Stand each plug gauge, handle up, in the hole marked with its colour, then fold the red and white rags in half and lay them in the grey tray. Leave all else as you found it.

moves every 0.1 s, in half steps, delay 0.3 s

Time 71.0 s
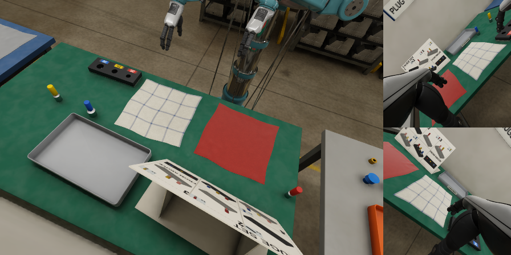C557 R493627441500600500454500411096t515488623i521606624m504606625e522568532 L565613421500600500546500589096t515512623i521394624m504394625e650575443

hold
R496500491 L507504485t500494501i500506501m500506500
R488500477 L517508466t500489501i500511501m500512500
R479500456 L531516441500498500500t500489501i500512501m500512500
R470500438 L541522417500496500500t500488500i500512500m500512500
R464500430 L549526404500496500500t500496500i500502500m500501500
R463500428 L551524400500496500500t500485500i500509500m500505500e546482450
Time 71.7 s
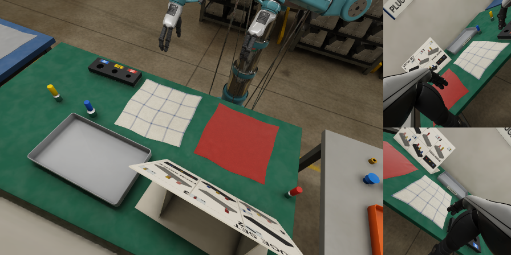C557 R491627438500600500454500411096t515488623i521606624m504606625e521569530 L568615417500600500545500589086t515504624i521404626m504403625e651575441

R469498439 L551524402t500496500i500503500m500504500e541480451
R479498456 L551524402500496500500t500498500i500503500m500505500e536480454
R488500477 L551526402t500495500i500503500
R496500491 L551526402498496501500t500501500i500500499m500502500
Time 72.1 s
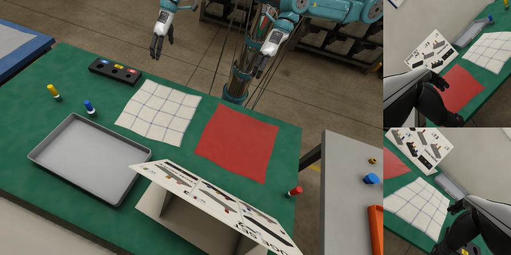C557 R484627423500600500454500411096t515488623i521606624m504606625e515570516 L578620397500600500543500590065t515491625i521413626m504410625e660572433

L551526402i500499500m500501500
L551524402500496500500i500498500
L551524402
L551524402500496500500
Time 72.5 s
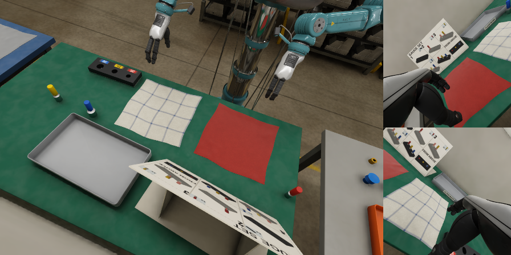C557 R482627418500600500454500411096t515488623i521606624m504606625e513570509 L588626376500600500541500591060t515490625i521415625m504414625e667568424

L549524404
L551524402498496501500
L551526402498496501500
L549526404
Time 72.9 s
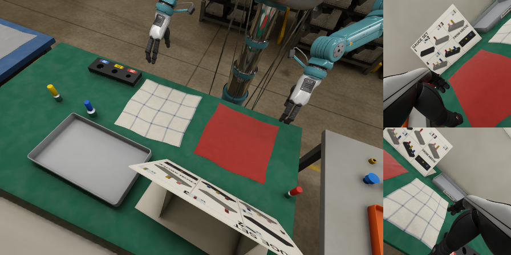C557 R482627419500600500454500411096t515488623i521606624m504606625e514570509 L598630357500600500539499592063t515492625i521414625m504414625e669563416

L541522417500498500500
L532514438
L519508464499498498500
L510504486
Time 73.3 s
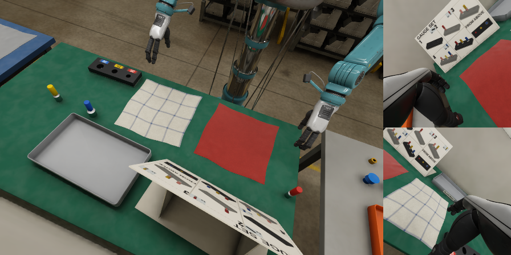C557 R482627419500600500454500411096t515488623i521606624m504606625e514570509 L610636334500600500537500593063t515492625i521414625m504414625e664559407

hold
L500500500
hold
hold
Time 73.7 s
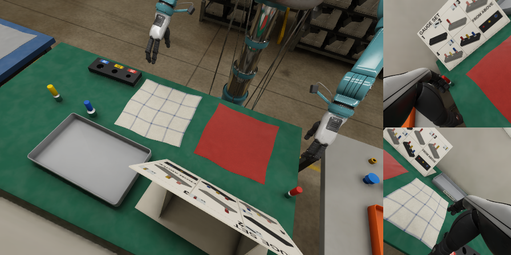C557 R482627419500600500454500411096t515488623i521606624m504606625e514570509 L613638328500600500536500593063t515492625i521414625m504414625e659556402

hold
R500498500
Re498508501 Le510502497
hold
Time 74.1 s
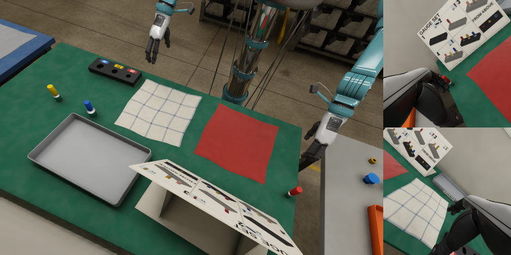C557 R482627419500600500454500411096t515488623i521606624m504606625e514570509 L613638328501600500536500593063t515492625i521414625m504414625e659556402

Re497514502 Le516510498
Re495516503 Le514514500
Re495518503 L500500500e516516501
Re497518502 Le514514500
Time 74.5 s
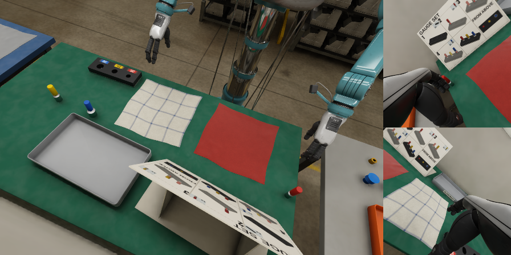C557 R482627419500600500454500411096t515488623i521606624m504606625e513571509 L613638328500600500536500593063t515492625i521414625m504414625e660557402

Re496520501 Le517516500
Re494522502 Le517518500
Re494524502 Le519520499
Re494526502 L500498500e519522499
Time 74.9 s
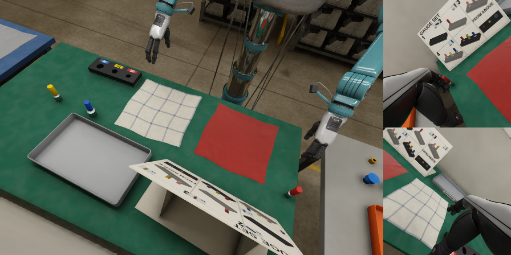C557 R482627419500600500454500411096t515488623i521606624m504606625e513575510 L613638328501600500536500593063t515492625i521414625m504414625e663560402

Re493528500 Le519522499
Re493528500 Le518524497
Re492530499 Le518524497
R500498500e490532500 Le518526494
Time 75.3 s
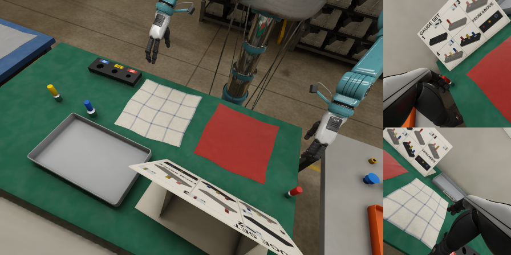C557 R482627419500600500454500411096t515488623i521606624m504606625e511580510 L613638328501600500536500593063t515492625i521414625m504414625e667564401

Re489534498 Le518526494
Re488534497 Le518528494
Re489536495 Le518528494
R499500498e488538494 Le517530493
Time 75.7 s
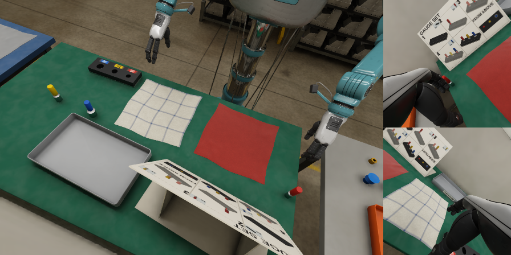C557 R482626419500600500454500411096t515488623i521606624m504606625e510586510 L613638328501600500536500593063t515492625i521414625m504414625e671569400

Re487538492 Le517530493
Re487538492 Le514530492
Re486536490 Le514528492
Re486536490 Le513528491
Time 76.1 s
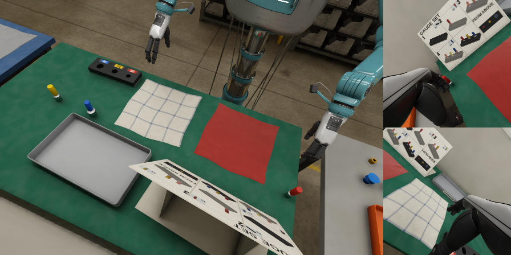C557 R482627418500600500455500411096t515488623i521606624m504606625e507594510 L613638328501600500536500593063t515492625i521414625m504414625e674575399

Re485536489 Le513528491
R500500500e486536488 Le511530492
Re485536486 Le511528492
Re484536484 Le510528490
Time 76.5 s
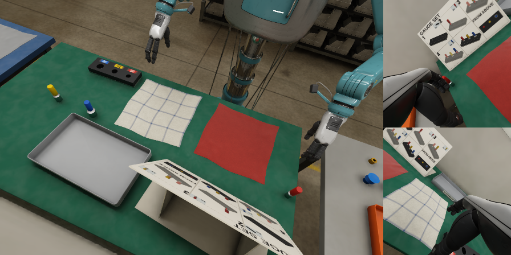C557 R482627418500600500454500411096t515488623i521606624m504606625e504602508 L613638328501600500536500593063t515492625i521414625m504414625e677582397

Re483536483 Le510530490
Re484536482 L500500500e507530490
Re483534480 Le507528490
Re483532480 Le507528490
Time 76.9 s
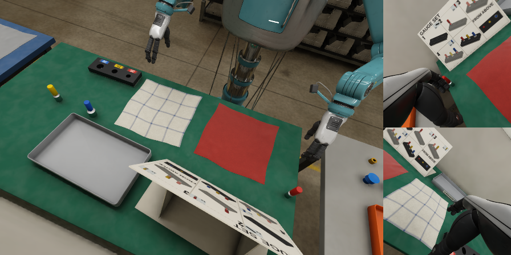C557 R482626419500600500455500411096t515488623i521606624m504606625e501610505 L613638328500600500536500593063t515492625i521414625m504414625e679588395

Re482532478 Le507528490
Re482532478 Le506528488
Re483532476 Le506528488
Re481532474 Le505528489
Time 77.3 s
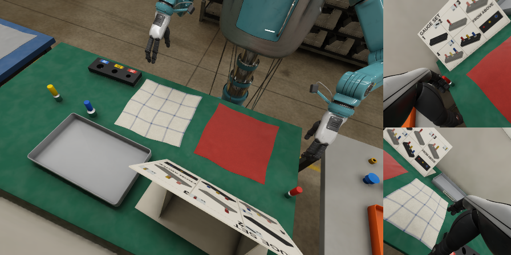C557 R482626419500600500455500411096t515488623i521606624m504606625e498617501 L613637328500600500536500593063t515492625i521414625m504414625e681594393

Re481530474 Le503528488
Re481528474 Le503528488
Re482528471 Le503528488
Re481528470 Le502528486
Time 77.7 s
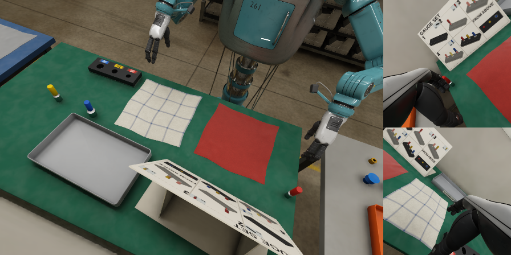C557 R482626419500600500455500411096t515488623i521606624m504606625e494624496 L613637328500600500536500593063t515492625i521414625m504414625e682600391

Re480528468 Le502528486
Re478524469 Le500530486
Re464512481 Le500530486
Re451500493 Le500528486
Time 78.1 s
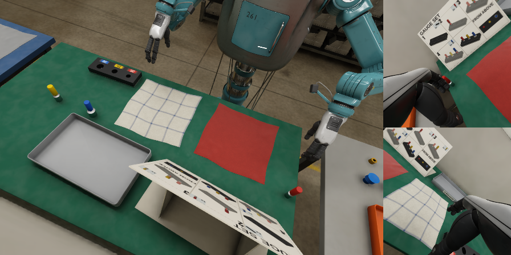C557 R482626419500600500455500411096t515488623i521606624m504606625e490630490 L613637328500600500536500593063t515492625i521414625m504414625e682606388

Re449494497 L500500500e500528486
Re453494497 Le498528484
Re457496494 Le498528484
Re462496495 Le497526485
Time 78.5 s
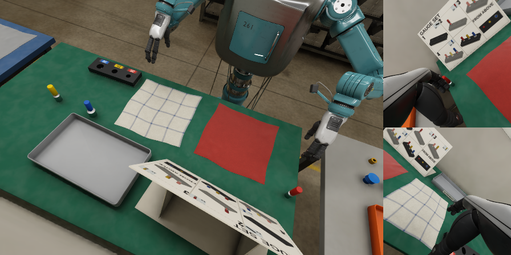C557 R482626419500600500455500411096t515488623i521606624m504606625e483633486 L613637328500600500536500593063t515492625i521414625m504414625e682612385

Re469494498 L500502500e496522488
Re474494499 Le497518490
R500502500e477496499 Le497518490
Re480498497 Le497518490
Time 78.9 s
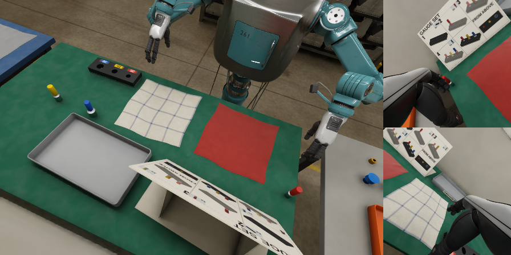C557 R482626419500600500454500411096t515488623i521606624m504606625e473632485 L613637328500600500536500593063t515492625i521414625m504414625e682618381

Re483498497 Le496516491
Re486496498 Le497512492
R500502500e487498499 L500502500e498512494
Re489498498 Le498510494
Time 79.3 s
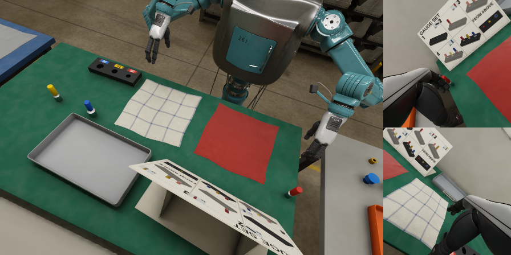C557 R482627419500600500455500411096t515488623i521606624m504606625e468631484 L613638328500600500536500593063t515492625i521414625m504414625e681621379

hold
Re494500499 Le498506497
hold
hold
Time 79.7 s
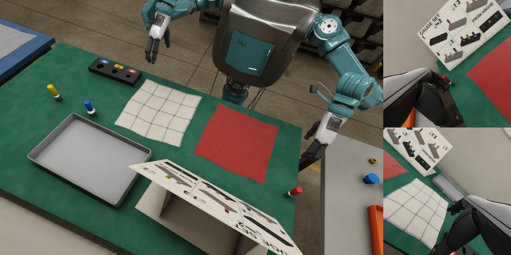C557 R482627419500600500455500411096t515488623i521606624m504606625e466630484 L613638328500600500536500593063t515492625i521414625m504414625e680624377

hold
hold
L493502476
L486502449
L480502421
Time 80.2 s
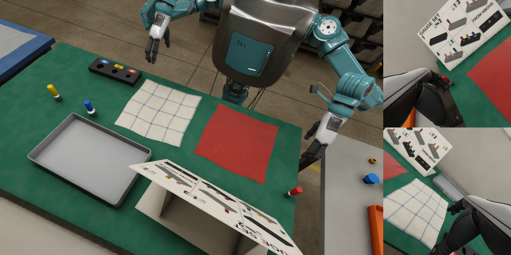C557 R482627419500600500455500411096t515488623i521606624m504606625e465630484 L613638328500600500536500593063t515492625i521414625m504414625e680624377

L475504403498500501500
L472510395
L474516398
L481518418
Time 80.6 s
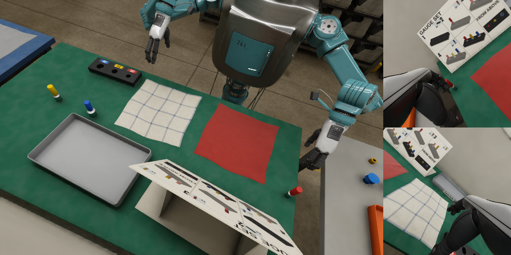C557 R482627419500600500455500411096t515488623i521606624m504606625e465630484 L610638318501600501536499593063t515492625i521414625m504414625e674625373

L487520443
L492512471
L497504490
hold
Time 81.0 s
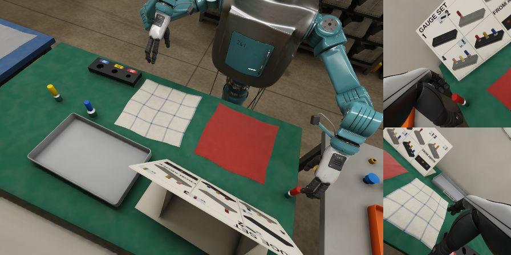C557 R482627419500600500455500411096t515488623i521606624m504606625e465630484 L605641298500600501536499593063t515492625i521414625m504414625e660623367

hold
L500514500t500498500i500502500m500503500
L498530501501498502500t500492500i500508500m500508500
L498542501t500488500i500512500m500512500
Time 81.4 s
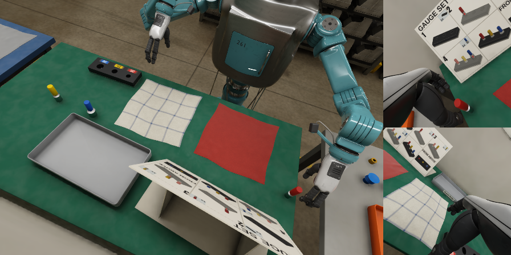C557 R482627419500600500455500411096t515488623i521606624m504606625e465630484 L604642294500600500536500593063t515492625i521414625m504414625e657622366

L498548501500500500500t500489500i500512500m500512500
L500544500t500490500i500512500m500512500
L500534500t500490500i500513500m500512500
L500518500t500490500i500513500m500513500
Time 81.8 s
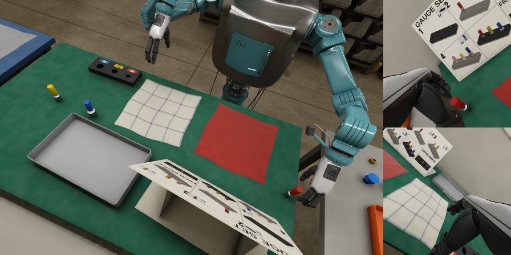C557 R482627419500600500455500411096t515488623i521606624m504606625e465630484 L604647294499600500535500594049t515485625i521421626m504421626e658625367

Lt500489500i500506500m500506500
Lt500495500i500505500m500505500
Lt500495498i500506498m500502499
Lt502485494i499515495m500505497
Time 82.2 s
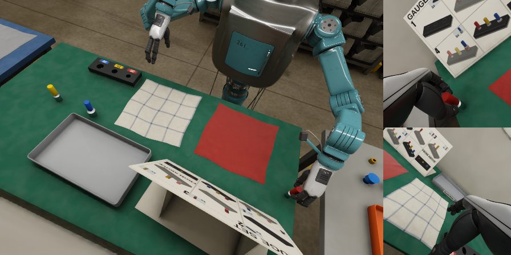C557 R482627419500600500455500411096t515488623i521606624m504606625e465630484 L604655294500600500535500594021t515473625i521437626m504437626e658628369

Lt502477491i499518493m500507496
L500494500t502480493i499515494m500505498
L500474500t503478492i499518493m500506498
L497450502t502485495i498514495m500504499
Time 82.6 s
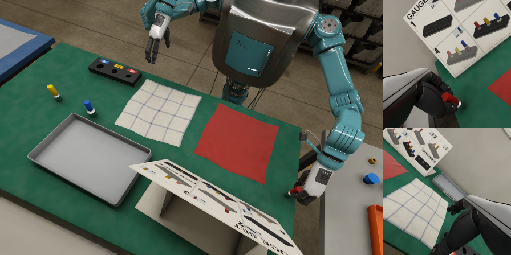C557 R482627419500600500455500411096t515488623i521606624m504606625e465630484 L604655294500600500535500594014t515470624i521440626m504442625e658628369

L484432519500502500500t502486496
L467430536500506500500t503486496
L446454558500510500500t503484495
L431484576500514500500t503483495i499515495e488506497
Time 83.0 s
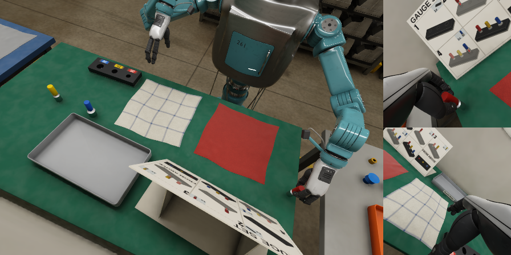C557 R482627419500600500455500411096t515488623i521606624m504606625e465630484 L604651294500600500535500594012t515468624i523440626m504443624e658626368

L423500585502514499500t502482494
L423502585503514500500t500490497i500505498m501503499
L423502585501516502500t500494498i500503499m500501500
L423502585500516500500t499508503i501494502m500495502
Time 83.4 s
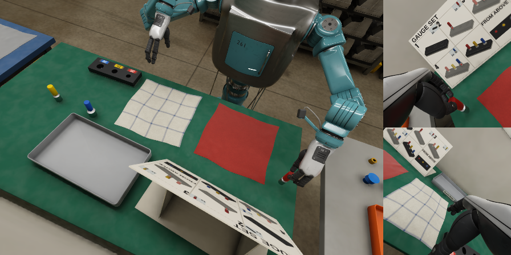C557 R482627419500600500455500411096t515488623i521606624m504606625e465630484 L593640306500600499542501591000t517461622i520448623m504445624e656625367

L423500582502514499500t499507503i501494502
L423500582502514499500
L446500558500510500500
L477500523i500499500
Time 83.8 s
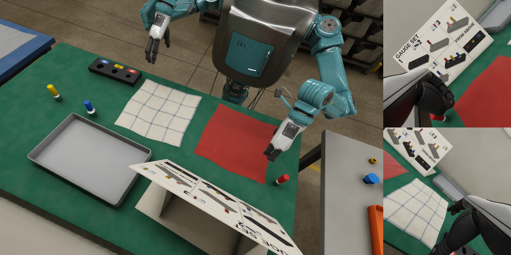C557 R482627419500600500455500411096t515488623i521606624m504606625e465630483 L577640324499600499551501586000t516459622i520447624m504446624e649628367

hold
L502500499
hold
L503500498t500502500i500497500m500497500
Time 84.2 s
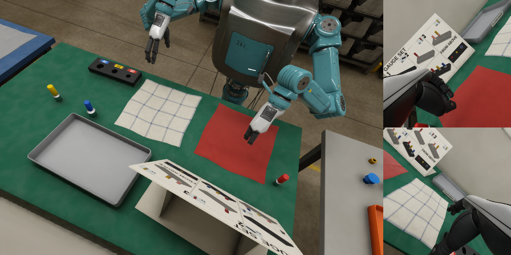C557 R481627419500600500455500411096t515488623i521606624m504606625e465630483 L566640336500600499557501582008t515465624i521442625m504442625e641630367

L516500484500498500500t500508500i500491500m500491500
L530498466500494500500t500513500i500486500m500486500
L549496448500490500500t500517500i500484500m500485500
L563496433500488500500t500518500i500483500m500483500
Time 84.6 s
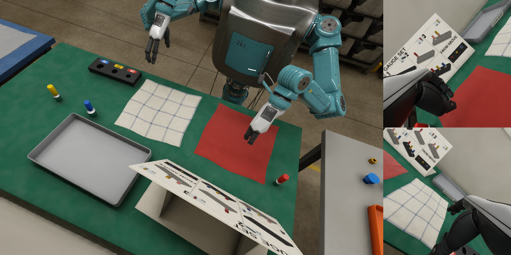C557 R482627419500600500455500411096t515488623i521606624m504606625e465630483 L566640336500600500557500582009t515465624i521442625m504442625e641630367

L571496424500488500500t500515500i500486500m500486500
L573496423500486500500
L570502426500486500500
L565510429500488500500
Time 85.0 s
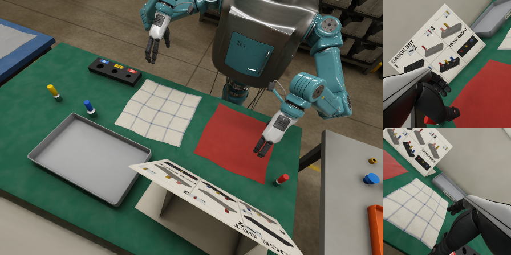C557 R482627419500600500455500411096t515488623i521606624m504606625e465630483 L574639327500600500552500585040t515480625i521426625m504426625e647628367

L552516446499490498500
L536516462499492498500
L518510480
hold
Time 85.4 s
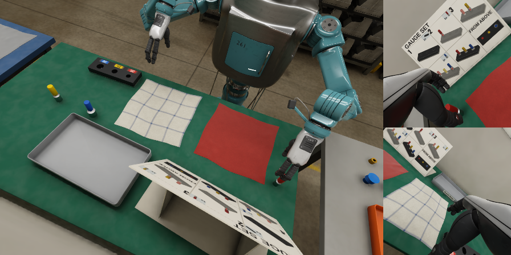C557 R482627419500600500455500411096t515488623i521606624m504606625e465630483 L590640309500600501543500590063t515492625i521414625m504414625e654626367

L500500500
hold
L500502500t500497500i500503500m500503500
L498514501t500492500i500509500m500508500
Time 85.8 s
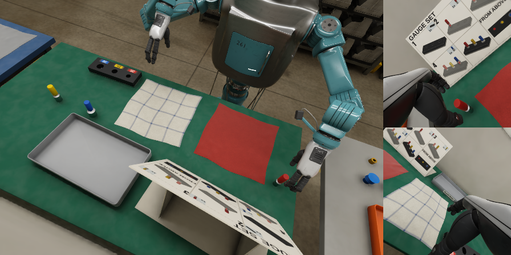C557 R482627419500600500455500411096t515488623i521606624m504606625e465630483 L595642304500600500540500592063t515492625i521414625m504414625e656626367

L498528501t500488500i500512500m500512500
L501542502t500489500i500512500m500512500
L501548502498500501500t500490500i500512500m500512500
L500544500t500490500i500512500m500512500
L500532500t500489500i500512500m500512500
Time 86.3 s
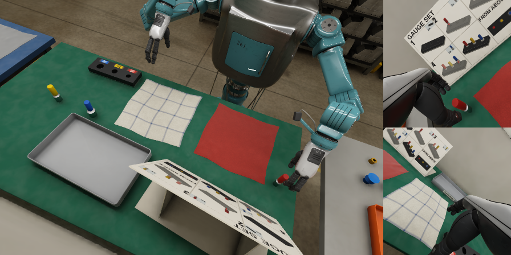C557 R482627419500600500455500411096t515488623i521606624m504606625e465630483 L595645304500600500540500592048t515485625i521422625m504422625e656627368

L500516500t500489500i500505500m500505500
L500506500t500495500i500504500m500504500
Lt501495498i500505498m500501499
Lt502485494i499514495m500505497
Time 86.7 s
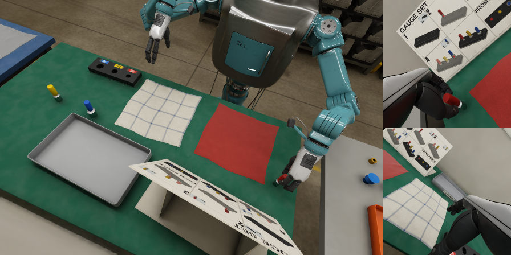C557 R482627419500600500455500411096t515488623i521606624m504606625e465630483 L595654304500600499540501592021t515473625i521437626m504437625e658632370

Lt503476490i499518492m500508496
Lt503477491i499517493m500506497
L500496500t503479492i499516494m501505498
L500474500t502483494i498513495m501503499
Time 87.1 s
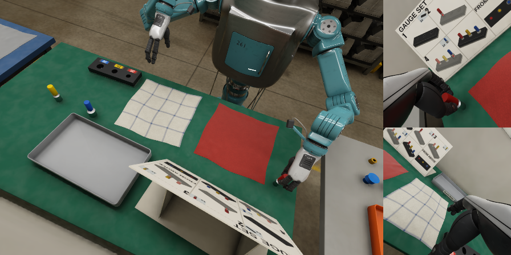C557 R482627419500600500455500411096t515488623i521606624m504606625e465630483 L595654304500600499540501592014t515469624i521440625m504441624e658632370

L497450502
L483432517500504500500i498514495e491468484
L467430536500508500500
L447452557500510500500t503481493i499515494m500505498
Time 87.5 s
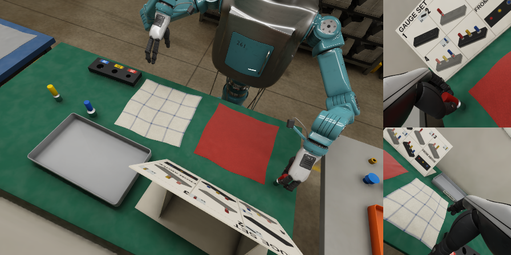C557 R482627419500600500455500411096t515488623i521606624m504606625e465630483 L595653304500600499540500592013t515468624i522440625m504441624e658631370

L430482574501512502500t503479492i499517493
L423498582502514499500t503478492
L424500583502516499500
L423498582500516500500
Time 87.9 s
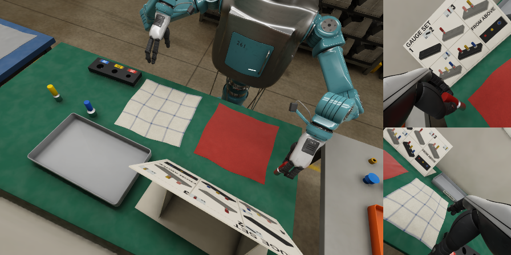C557 R482627419500600500455500411096t515488623i521606624m504606625e465630483 L589640311500600499544501590013t515468624i521440625m504441624e654626367

L423500582501514502500
L423500582501514502500
L424498583500514500500
L423498585500514500500
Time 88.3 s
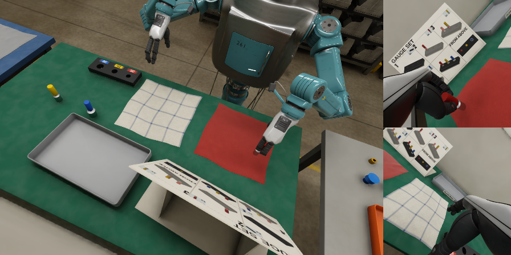C557 R482627419500600500455500411096t515488623i521606624m504606625e465630483 L575640327500600499553500585013t515468624i521440625m504441624e646629367

L423500582502516499500
L423500582503516500500e435496512
L423500582501514502500e435492512
L424498583500514500500e440474506
